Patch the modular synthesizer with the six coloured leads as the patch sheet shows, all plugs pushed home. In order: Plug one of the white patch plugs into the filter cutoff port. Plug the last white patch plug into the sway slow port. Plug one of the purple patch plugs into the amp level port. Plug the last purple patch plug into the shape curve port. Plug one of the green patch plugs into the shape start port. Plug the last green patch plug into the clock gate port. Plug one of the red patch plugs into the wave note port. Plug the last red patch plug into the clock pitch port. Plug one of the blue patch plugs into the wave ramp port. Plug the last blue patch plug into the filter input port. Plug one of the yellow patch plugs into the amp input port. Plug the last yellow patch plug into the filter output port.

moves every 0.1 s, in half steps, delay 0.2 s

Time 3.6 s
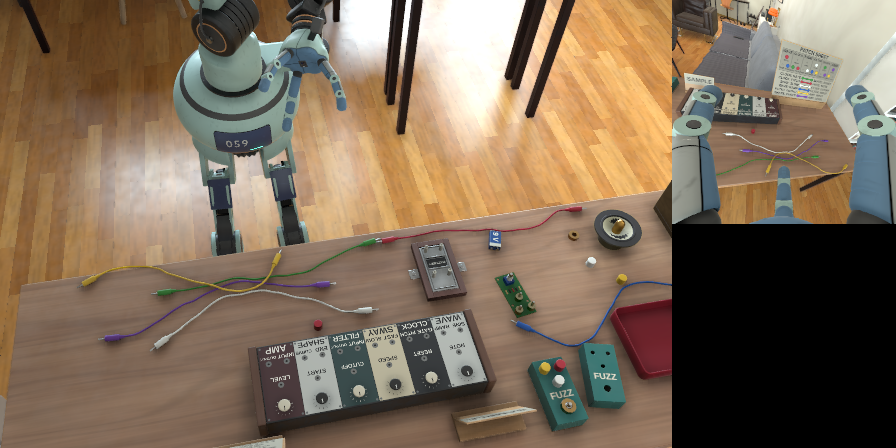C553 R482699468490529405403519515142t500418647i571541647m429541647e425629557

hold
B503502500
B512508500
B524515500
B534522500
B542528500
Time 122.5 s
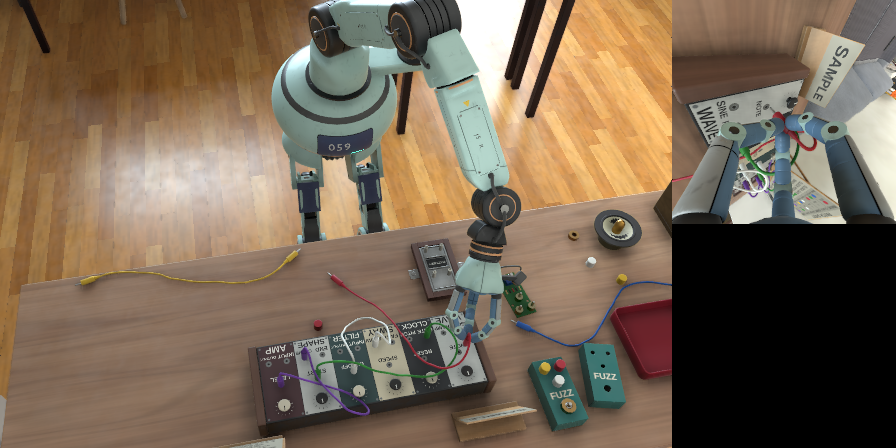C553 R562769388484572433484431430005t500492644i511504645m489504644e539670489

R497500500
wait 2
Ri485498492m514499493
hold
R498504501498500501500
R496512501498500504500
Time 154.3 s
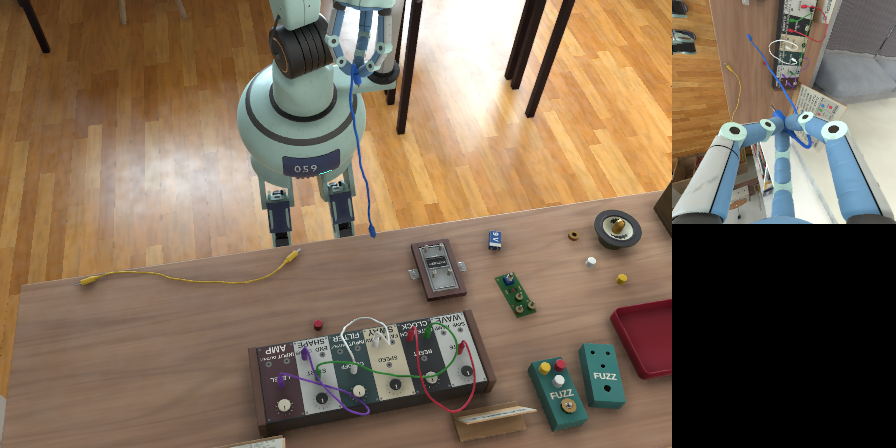C553 R507657445490589456480455413005t500491645i511504645m490503645e475628545

hold
hold
hold
hold
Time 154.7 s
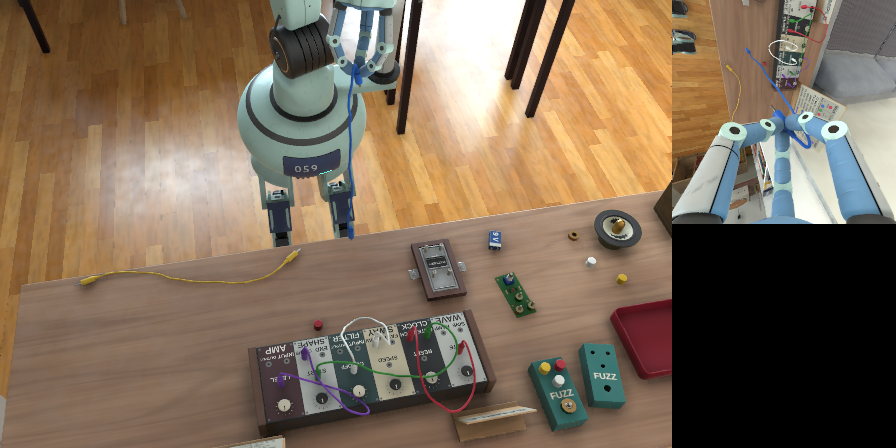C553 R507657445490589456480455413005t500491645i511504645m490503645e475628545

hold
R496524501
R493550504
R493576504
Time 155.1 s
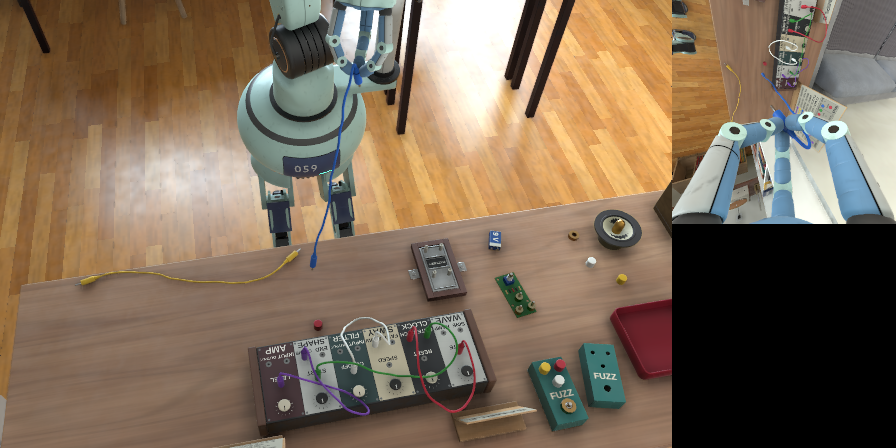C553 R507657445490589456480455413005t500491645i511504645m490503645e475628545

R493594504
R496612501
R503618497
R518622490497500500500
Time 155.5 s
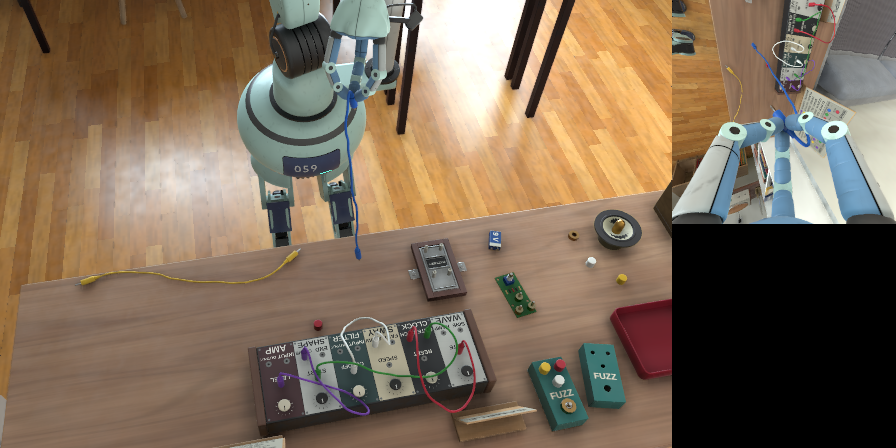C553 R505673446490589456480455413005t500491644i511504645m490503645e473629550

R534614479496500501500
R549608468493500501500
R563602460490500501500
R570592453489500502500
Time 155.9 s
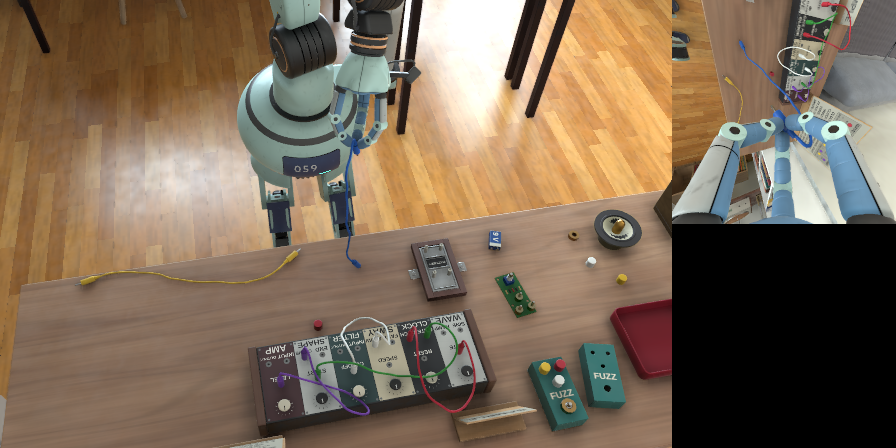C553 R509699443489588454480453414005t500491644i511504645m490503645e475628546

R574584448489498502500
R576576438490498501500
R579572430490500501500
R580566421489500502500
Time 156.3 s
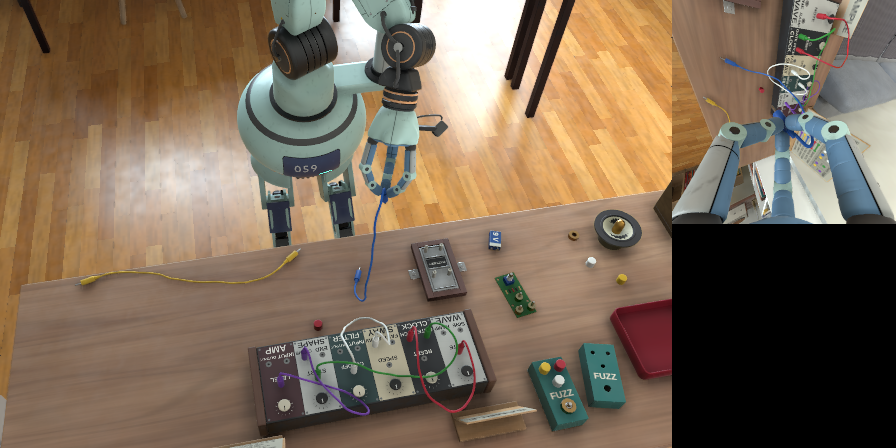C553 R523720433487584448481446418005t500491644i511504645m490503645e485629528

R579560420489500502500
R574560421490500501500
R571564420489498502500
R565578426486498502500
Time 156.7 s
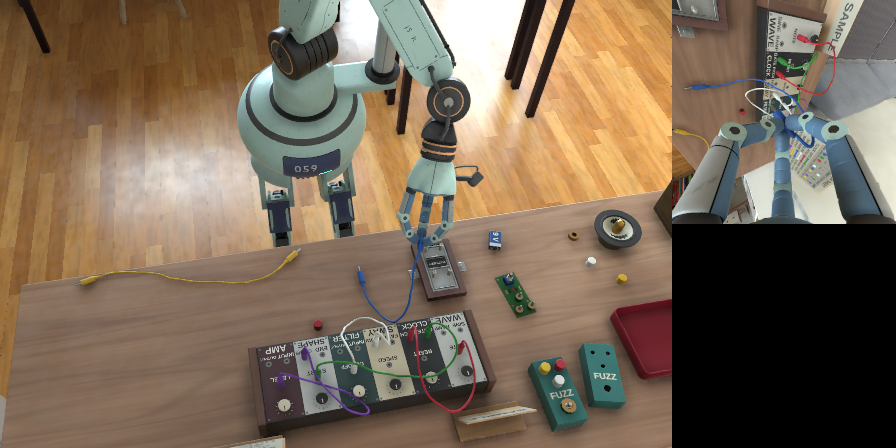C553 R540735416485580442482441422005t500491644i511504645m490503645e502636507

R553590439486500502500
R531592463487500500500
R513588484490500501500
R502570496493498501500
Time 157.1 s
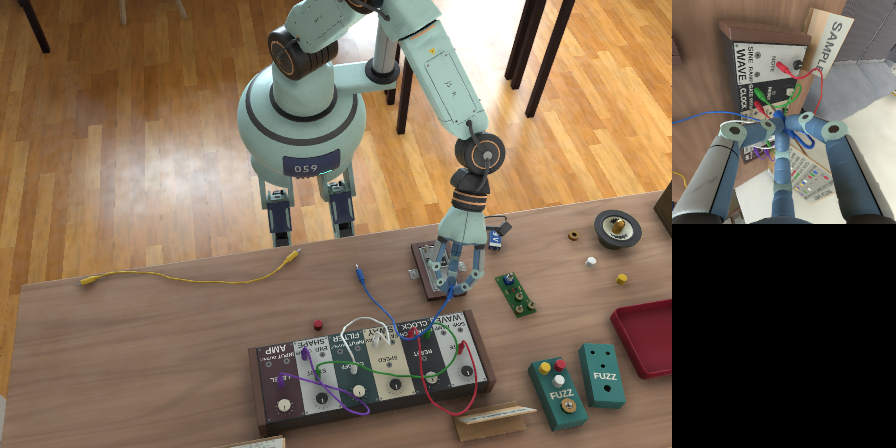C553 R554752401484575436483434426005t500491644i511504645m490503645e517650491

R500554500
R500530500
hold
hold
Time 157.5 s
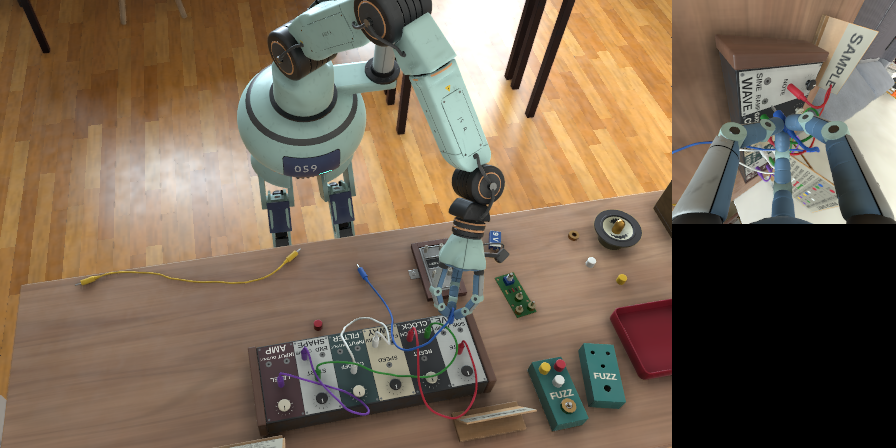C553 R555768399484572433484431430005t500491644i511504645m490503645e524660484

hold
hold
R494504492504500507500
R488508486508500512500
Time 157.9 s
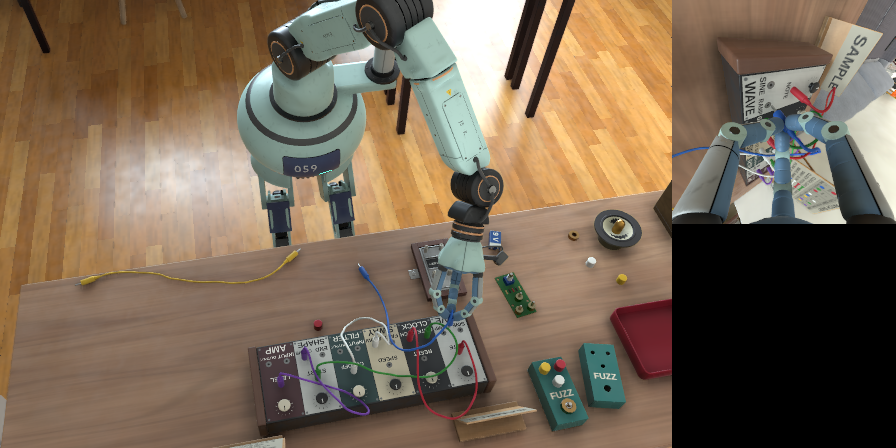C553 R555769399484572432484431430005t500491644i511504645m490503645e524660483

R492506488506500510500
R497502497
R500500500
hold
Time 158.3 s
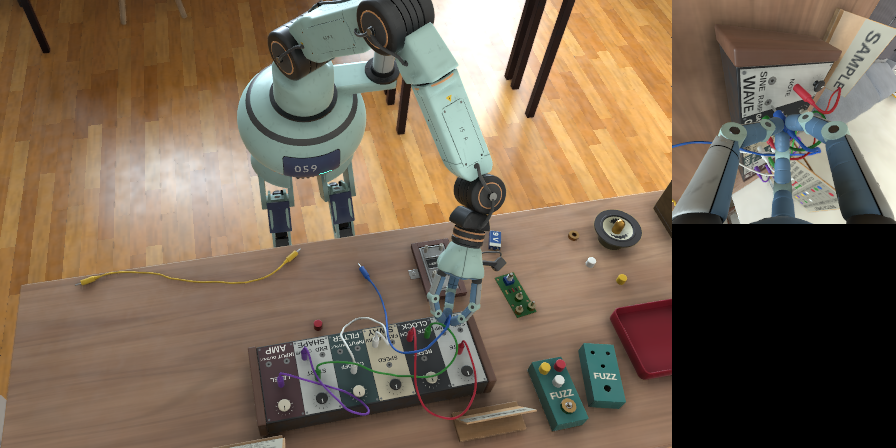C553 R553770397480573435488433427005t500491644i511504645m490503645e525662482

hold
R505504506
R509506511
R502506506
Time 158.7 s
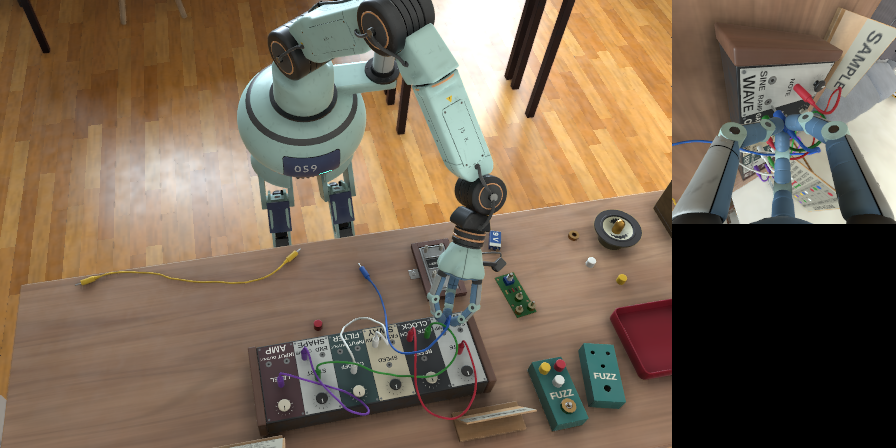C553 R553770397479573435488433427005t500491644i511504645m490503645e525662482

R496506498
R494508492
R494508492
R496506495
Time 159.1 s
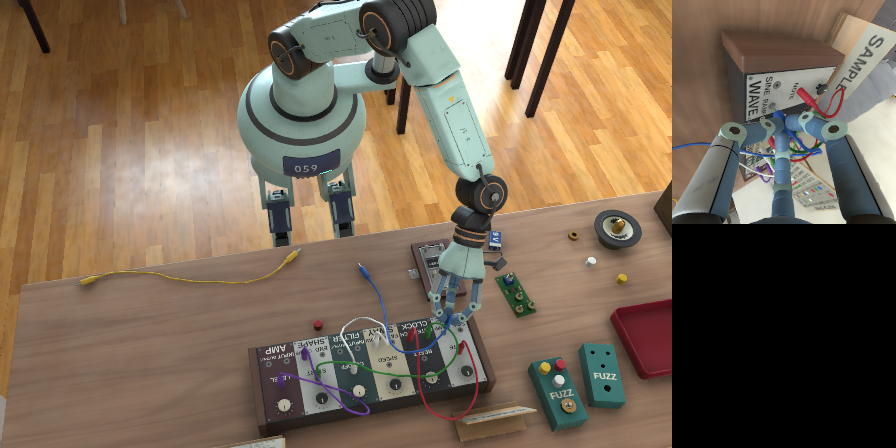C553 R554771398479573435488432427005t500491644i511504645m490503645e526663482

R500506500
R501506502
R501506502
Rm516498492
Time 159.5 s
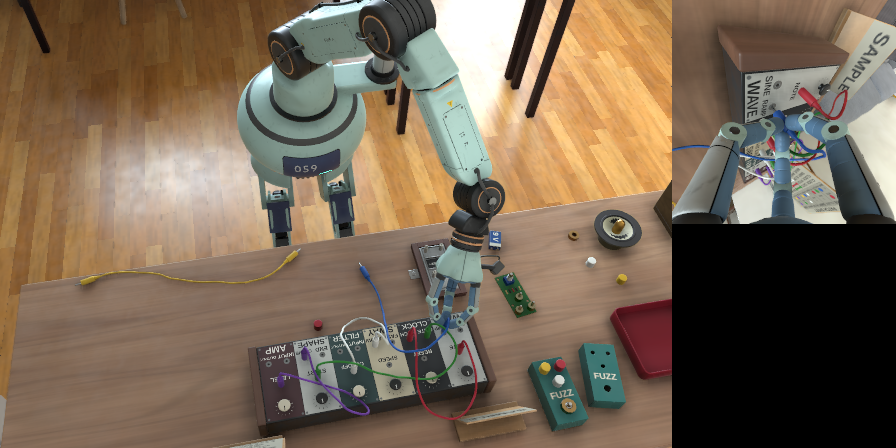C553 R553773397479573435488432427005t500491644i511504644m490503645e526664481

hold
hold
R500508500t500501500i481495489m519496490
R500514500t500502499i480495488m519496489
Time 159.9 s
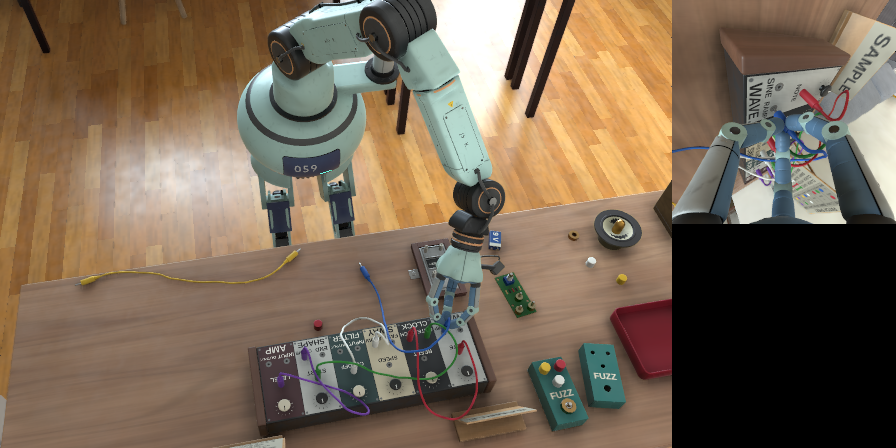C553 R553773397479573435488432427005t500491644i512504645m490504645e526664481

R500518500i480495489
R500520500i481496490
R500522500
R500522500
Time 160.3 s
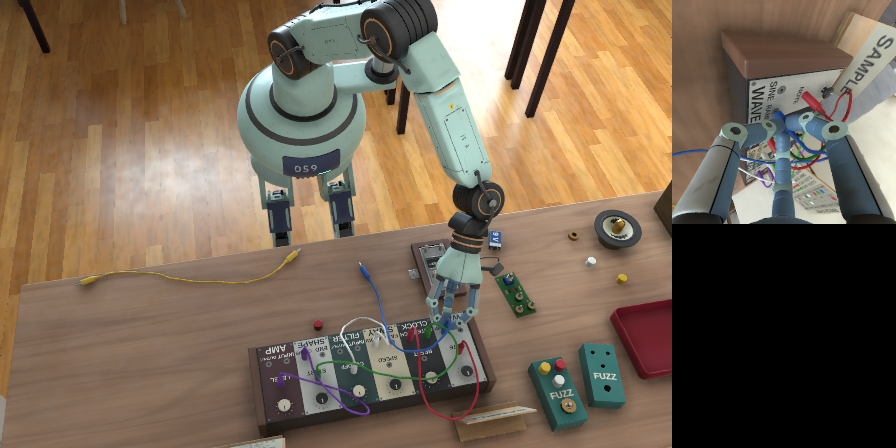C553 R553775397479573435488432427004t500492644i511504644m490504645e527665480

R500518500
Rt500505497i487493493m514492492
hold
hold
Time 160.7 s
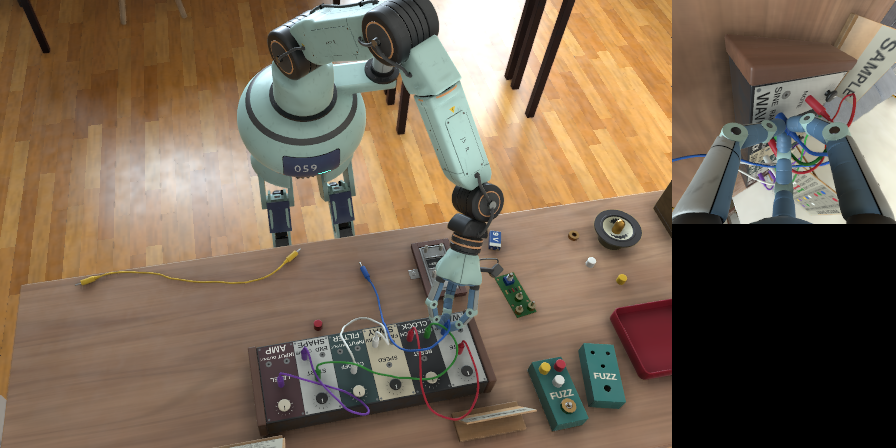C553 R554777398479573435488432428005t500493643i510507644m489506645e527666480

R499506498t500501499i489493494m513493493
R497498500t500494502i496497498m505498497
R497498500t500486504i505502501m496504501
R498498501t500485504i507505502m493506502
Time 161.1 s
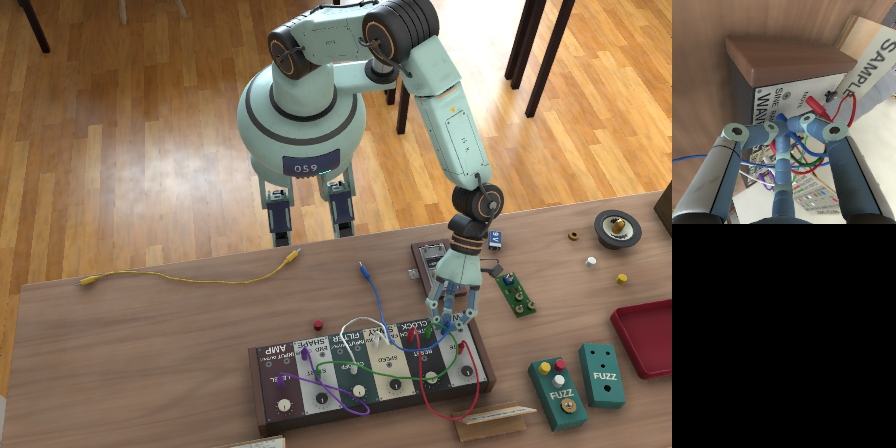C553 R554777398479573435489432428003t500496642i510506644m489505645e527666480

R501494504i507505502m492507502
R504490507m495504501
R506478519i502501501
R509466529
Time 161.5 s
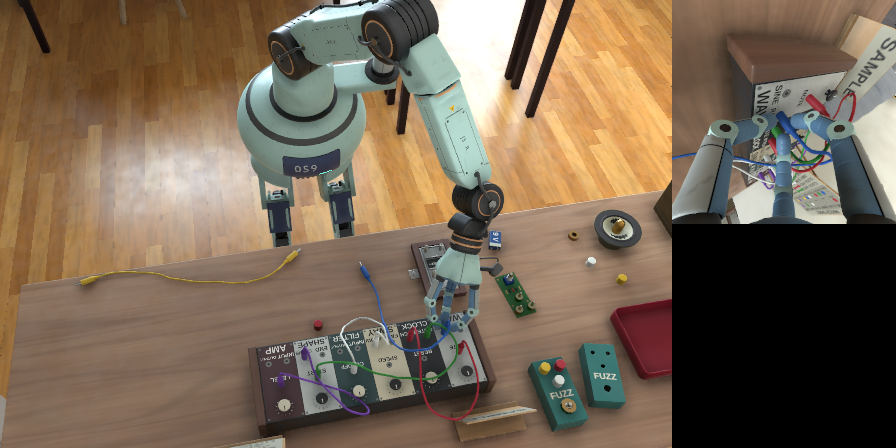C553 R554776398479573435489432427022t500481646i517509646m483509646e527665480

R510458533500502500500
R510458531m501500500
R506472519
hold
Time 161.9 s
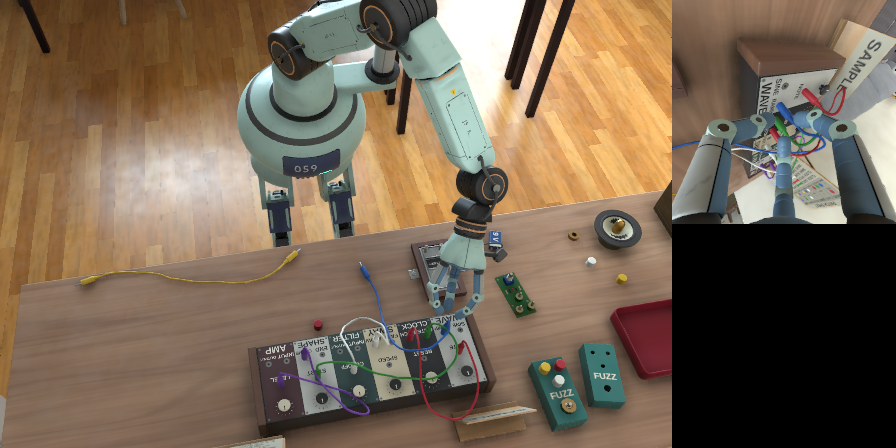C553 R555769403479573435488432427026t500479646i519511647m481511646e526660485

hold
hold
hold
hold
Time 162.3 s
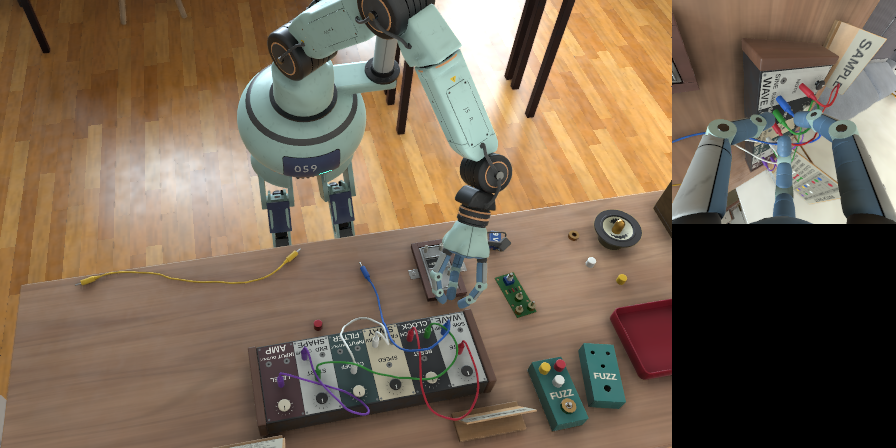C553 R556766406479573435488432427026t500479646i519511647m482511646e525657487

R506478508
R510456515503498500500
R506450519514494498500
R497456521527488495500
R481464521539484493500
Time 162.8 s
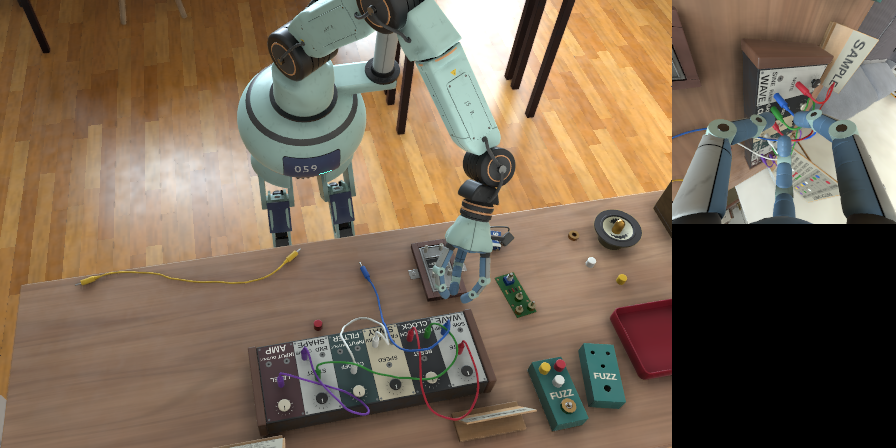C553 R557761407479574436488433427026t500479646i519511647m482511646e524655490

R464474520547482494500
R446482517551480496500
R432486516553478497500
R429490519553478497500
